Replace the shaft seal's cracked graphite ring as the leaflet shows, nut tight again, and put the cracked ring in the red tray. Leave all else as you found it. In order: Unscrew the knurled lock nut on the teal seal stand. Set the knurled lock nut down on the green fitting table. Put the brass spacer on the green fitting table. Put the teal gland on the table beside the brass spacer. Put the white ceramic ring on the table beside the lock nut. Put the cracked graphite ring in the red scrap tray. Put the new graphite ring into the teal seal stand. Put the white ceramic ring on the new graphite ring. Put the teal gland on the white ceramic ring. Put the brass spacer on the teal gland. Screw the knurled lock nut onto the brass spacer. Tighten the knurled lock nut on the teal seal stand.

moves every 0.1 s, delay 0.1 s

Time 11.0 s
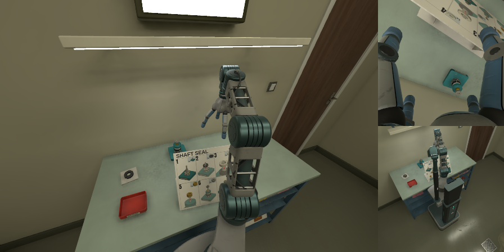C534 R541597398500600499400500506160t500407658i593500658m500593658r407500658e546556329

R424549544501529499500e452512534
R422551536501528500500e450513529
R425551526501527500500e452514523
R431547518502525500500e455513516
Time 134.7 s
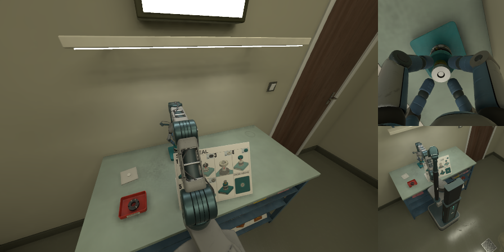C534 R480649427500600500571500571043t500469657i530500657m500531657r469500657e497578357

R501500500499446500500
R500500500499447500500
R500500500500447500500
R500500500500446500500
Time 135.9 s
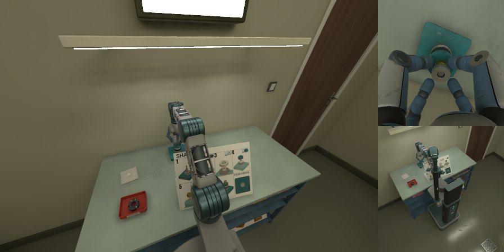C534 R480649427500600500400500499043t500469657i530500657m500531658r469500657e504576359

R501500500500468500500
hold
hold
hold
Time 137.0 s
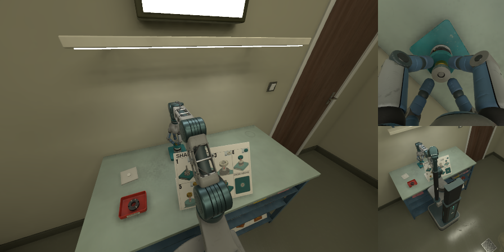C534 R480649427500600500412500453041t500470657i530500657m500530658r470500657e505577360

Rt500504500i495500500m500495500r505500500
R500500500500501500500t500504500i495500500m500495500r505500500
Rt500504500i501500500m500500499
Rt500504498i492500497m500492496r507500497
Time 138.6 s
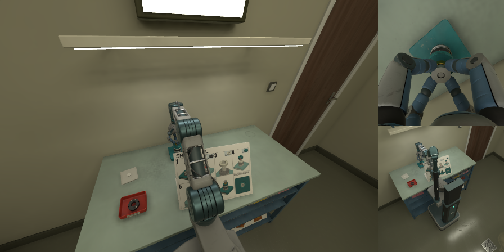C534 R480650427500600500465500594027t500477656i523500657m500523657r477500657e501576358

R500499500500554500500
R500499500500554500500
R500499500500554500500
R500499500500553500500e492505498
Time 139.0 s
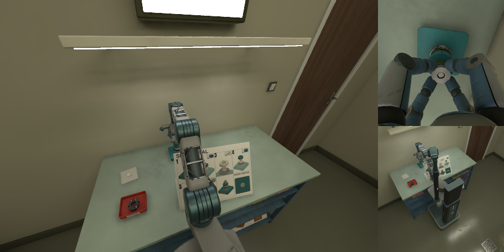C534 R480650427500600500542500591026t500477656i523500657m500523657r477500657e499577358

R500499500500553500500
R500499500500554500500
R500499500500554500500
R500499500500554500500
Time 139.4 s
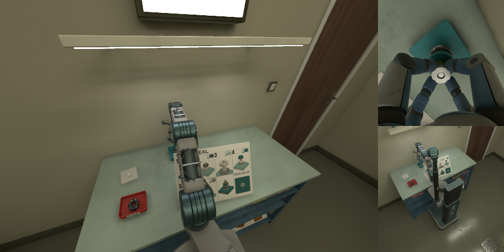C534 R480650427500600500594500535026t500477656i523500657m500523657r477500657e496578357

R500499500500551500500
R500499500500533500500
R500499500500514500500
hold
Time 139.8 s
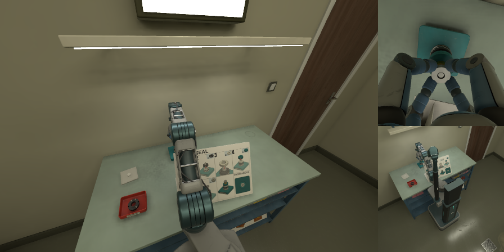C534 R480650427500600500596500471026t500478656i523500657m500523657r477500657e495580357

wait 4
R500498500t500520490i466501478r534501478
hold
hold
Rt500510496i481501491m500481491r518501491
Rt500500499i500500501m500501500r499500500
R500497500t500498500i502500500m500502500r498500500
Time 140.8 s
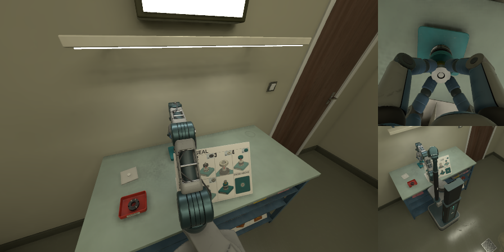C534 R480650427500600500595500469027t500477656i523500657m500523657r477500657e495580357

R500496500t500496500i504500500m500504500r496500500
R500488499t500489500i511500499m500511499r490500499
R499479498t500476501i524500500m500524500r476500500
R494470491
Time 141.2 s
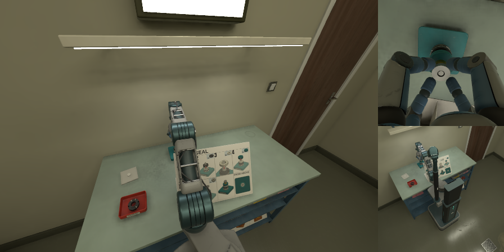C534 R480647427500600500595500468038t500472656i528500657m500528657r472500657e495579356

R487466482m500514500r486500500
R478471469
R471481460
R468490456r499500500
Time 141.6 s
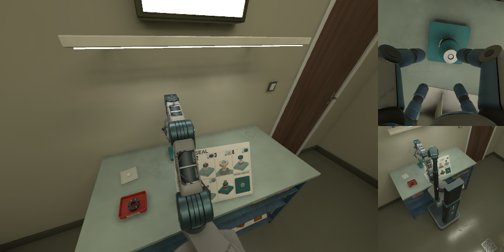C534 R475634420500600501595500468079t500451657i549500657m500549657r451500657e493573350

R469496457
R476501465
R483504476
R492503489
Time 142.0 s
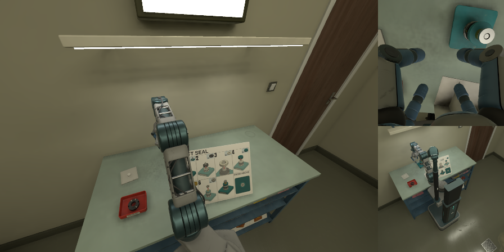C534 R462632402500600501595500468080t500451657i549500657m500549657r451500657e487565335

hold
hold
R500500500
hold
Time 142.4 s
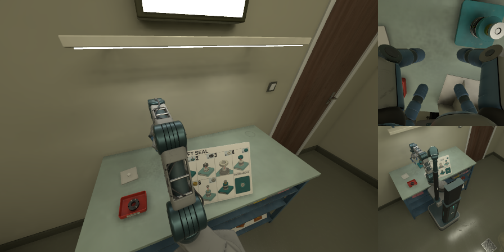C534 R460633399500600500595500468080t500451657i549500657m500549657r451500657e486564332

hold
hold
hold
hold
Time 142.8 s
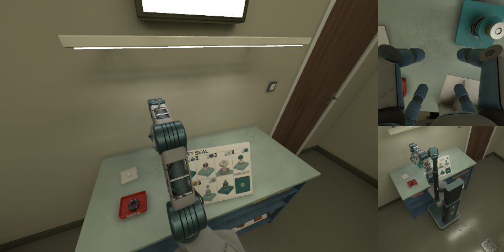C534 R460633399500600500595500468080t500451657i549500657m500549657r451500657e486564332

hold
hold
hold
hold
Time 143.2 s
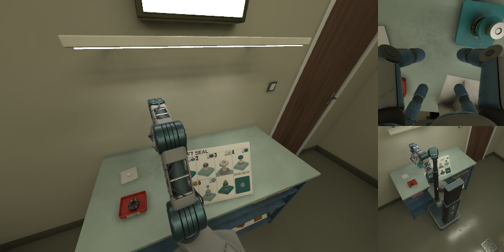C534 R460633399500600500595500468080t500451657i549500657m500549657r451500657e486564332

done
